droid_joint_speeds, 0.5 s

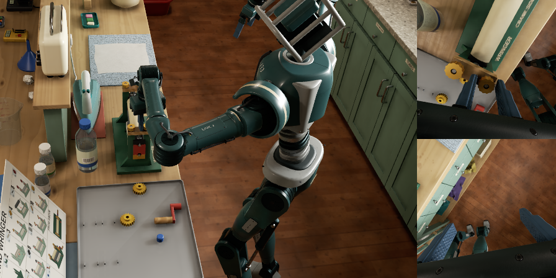R joints 135 74 -105 129 -75 95 -126, 356 -288 1193, 26 1 -96, 0 -100 -1, 110. L joints 80 66 -72 114 -91 99 -167, 408 299 1063, 1 0 -100, -57 -82 -1, 33. Torso joints 467. Base. Camera -415 1521 2286, 33 -68 -65, -86 -50 9

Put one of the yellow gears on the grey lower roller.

[0.00, 0.00, 0.00, 0.00, 0.00, 0.00, 0.00, 0.00, 0.06, 0.02, 0.04, 0.06, 0.04, 0.06, 0.04, 0.69, 0.000, 0.000, 0.000, 0.000]
